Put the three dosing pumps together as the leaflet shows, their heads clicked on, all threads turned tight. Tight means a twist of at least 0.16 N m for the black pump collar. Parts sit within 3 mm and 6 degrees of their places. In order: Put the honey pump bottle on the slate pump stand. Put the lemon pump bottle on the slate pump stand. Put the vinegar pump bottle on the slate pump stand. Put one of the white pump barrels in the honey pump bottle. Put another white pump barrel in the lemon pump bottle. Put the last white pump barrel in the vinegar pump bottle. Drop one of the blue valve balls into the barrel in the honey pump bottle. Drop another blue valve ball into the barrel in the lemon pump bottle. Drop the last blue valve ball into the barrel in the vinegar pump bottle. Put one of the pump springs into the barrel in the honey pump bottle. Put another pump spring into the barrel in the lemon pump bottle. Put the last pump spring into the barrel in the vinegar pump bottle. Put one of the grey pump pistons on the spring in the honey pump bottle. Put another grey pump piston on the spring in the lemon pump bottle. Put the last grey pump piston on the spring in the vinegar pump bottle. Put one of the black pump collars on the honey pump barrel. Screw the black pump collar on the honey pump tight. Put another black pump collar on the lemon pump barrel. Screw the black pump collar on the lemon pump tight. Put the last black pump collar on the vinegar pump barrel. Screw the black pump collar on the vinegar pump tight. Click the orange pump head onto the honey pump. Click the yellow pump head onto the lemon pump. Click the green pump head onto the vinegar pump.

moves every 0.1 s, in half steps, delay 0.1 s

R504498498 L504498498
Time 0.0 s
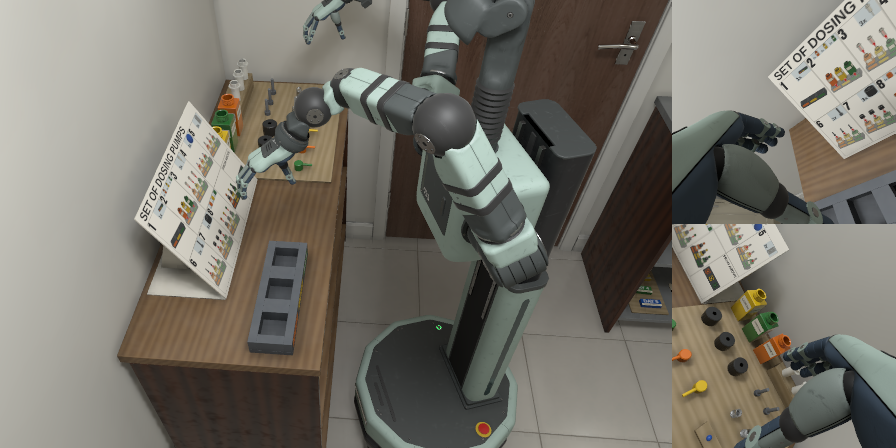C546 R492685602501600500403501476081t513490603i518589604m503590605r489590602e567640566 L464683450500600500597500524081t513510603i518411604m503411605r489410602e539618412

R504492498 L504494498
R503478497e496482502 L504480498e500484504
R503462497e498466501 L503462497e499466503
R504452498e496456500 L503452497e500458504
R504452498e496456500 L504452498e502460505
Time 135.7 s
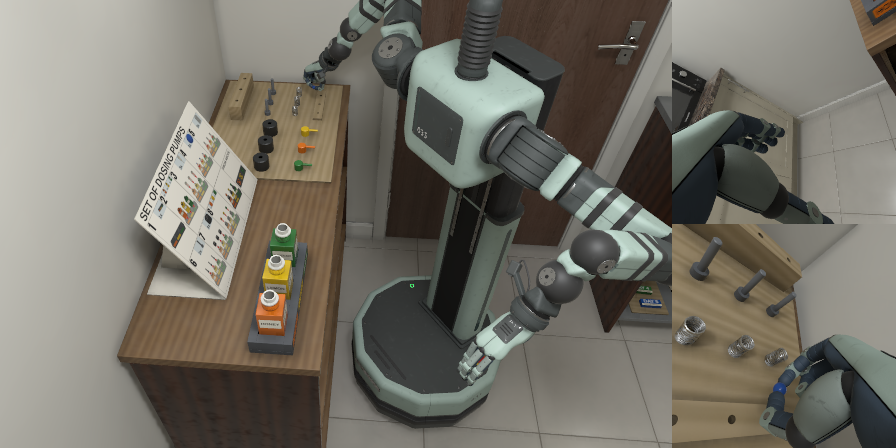C546 R481747633500600500422500562003t515528590i515550591m506537557r492535551e543644610 L565716371500600500587500549081t513510603i518411604m503411605r489410602e645681399

R446490408500464500500e475500502
R449492405500464500500
R450494402498462501500
R451494401498462501500
R455494400500464500500
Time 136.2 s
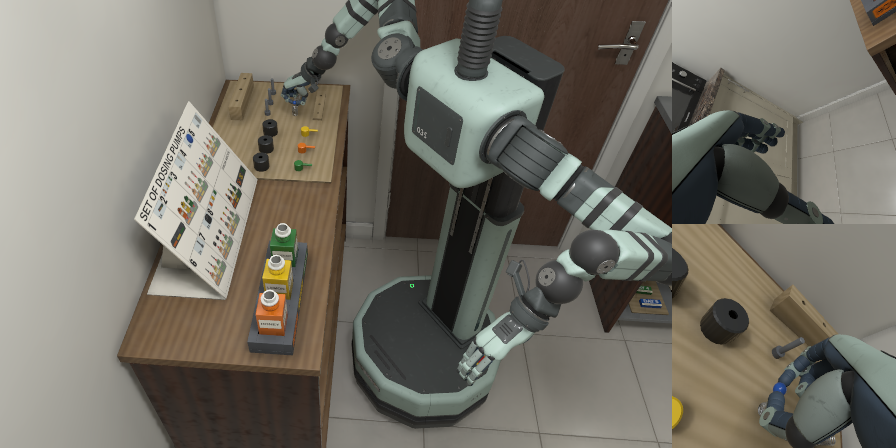C546 R466745607500600501405500531003t515528590i515550591m506537557r492535551e536644610 L564716371500600500587500549081t513510603i518411604m503411605r489410602e645681399

R458494401500464500500
R461494399500464500500
R465492397498464501500
R467490396498464501500
R471488395500462500500
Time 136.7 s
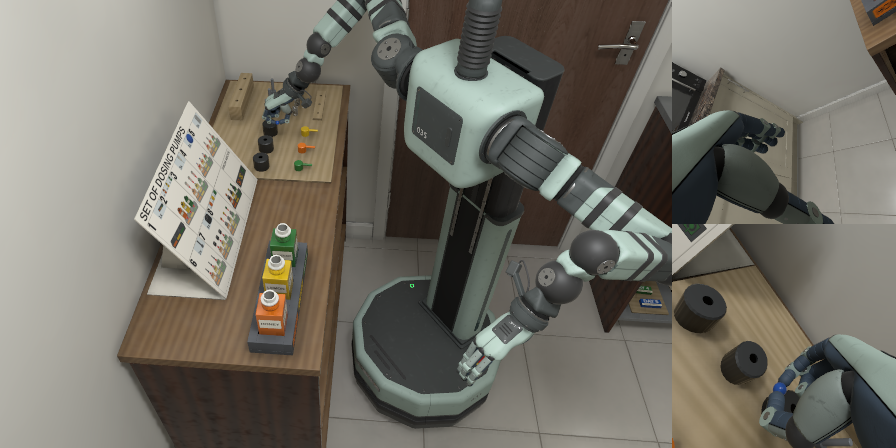C546 R455743579500600500400500497003t515528590i515550591m506537557r492535551e524648611 L564716371500600501587500549081t513510603i518411604m503411605r489410602e645681399

R477488394500462500500
R480486393500464500500
R485484393500464500500
R489484393499464498500
R494482393497464499500
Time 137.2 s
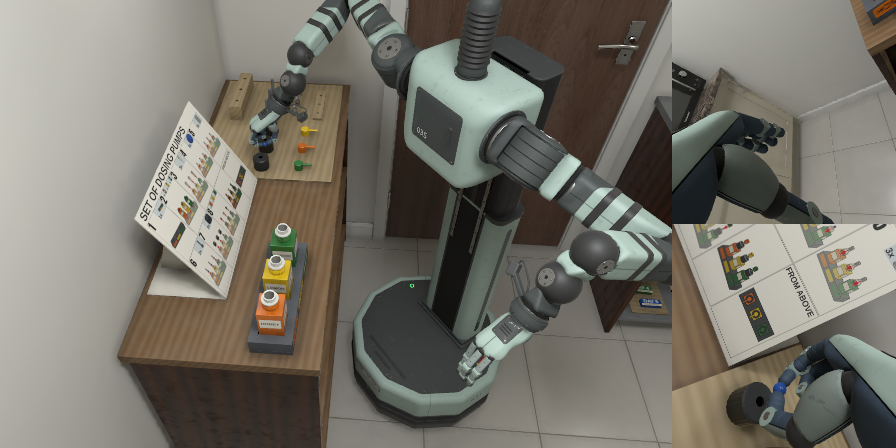C546 R449740549500600501408500462003t515528590i515550591m506537557r492535551e509656608 L564716371500600501587500549081t513510603i518411604m503411605r489410602e645681399

R500480393498466501500
R505478393500466500500
R507476394500464500500
R513474396500466500500
R519472395500466500500
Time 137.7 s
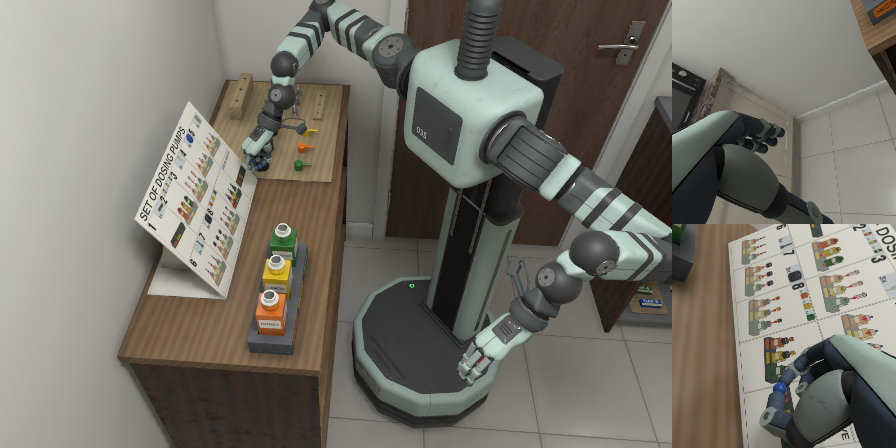C546 R449734520500600500426500433003t515528590i515550591m506537557r492535551e491667599 L564716371500600501587500549081t513510603i518411604m503411605r489410602e645681399

R522472396500466500500e434536431
R525472399500466500500
R528472400500468500500
R529468399500468500500
R535470401500466500500
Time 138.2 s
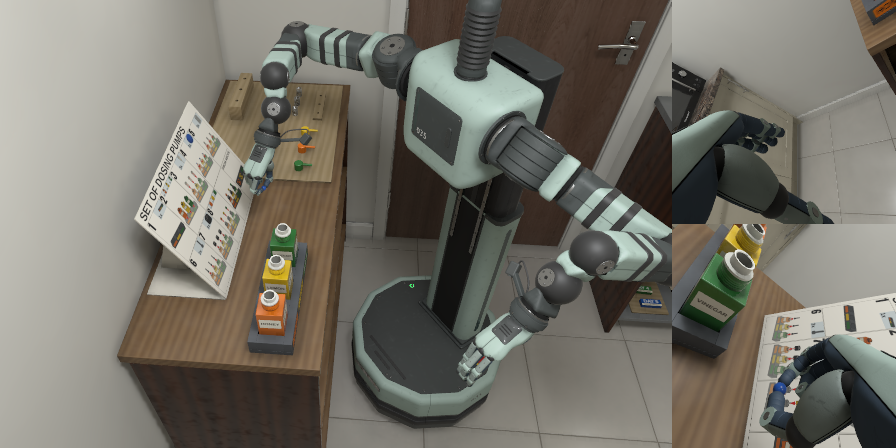C546 R455727491500600500451500413003t515528590i515550591m506537557r492535551e473675579 L564716371500600501587500549081t513510603i518411604m503411605r489410602e645681399

R539470401500466500500e459504404
R542474407500468500500e468508405
R537482420498470501500
R530494439498474501500
R518508468500484500500
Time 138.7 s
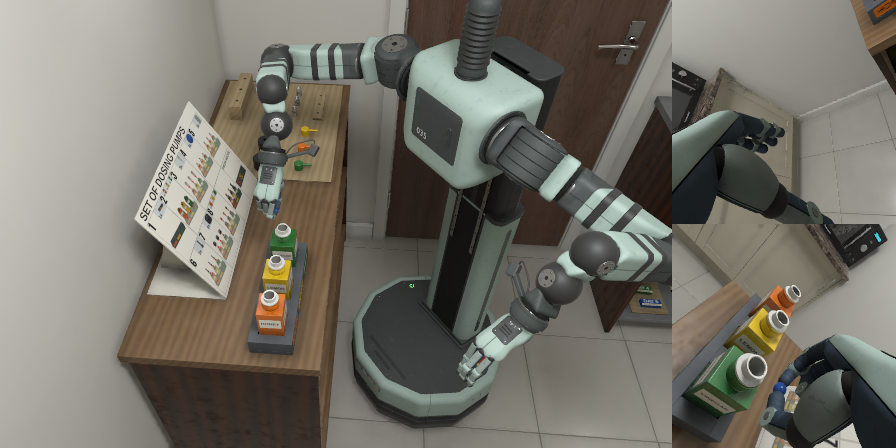C546 R465720465500600500480500402003t515528590i515550591m506537557r492535551e464676554 L564716370500600501587500549081t513510603i518411604m503411605r489410602e645681399

R509518490500494500500
R503514501498498501500
hold
hold
hold
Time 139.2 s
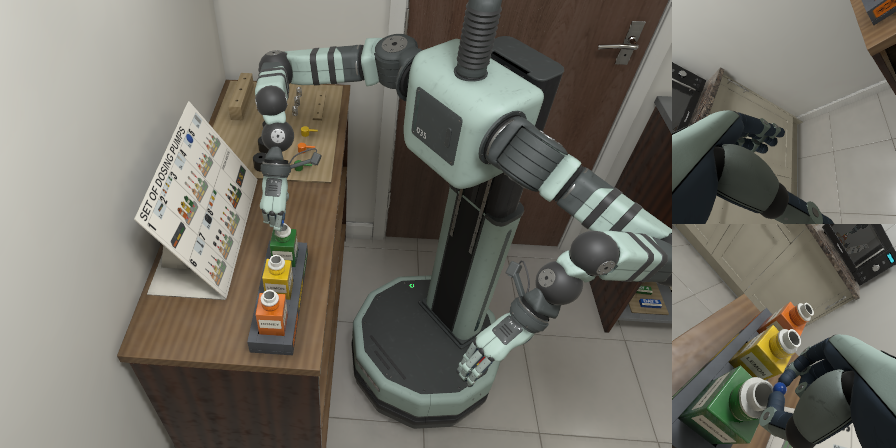C546 R468723460499600500488500401003t515528590i515550591m506537557r492535551e463677550 L564716371500600501587500549081t513510603i518411604m503411605r489410602e645681399

hold
hold
hold
R500498504
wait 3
R502506504
R503512503
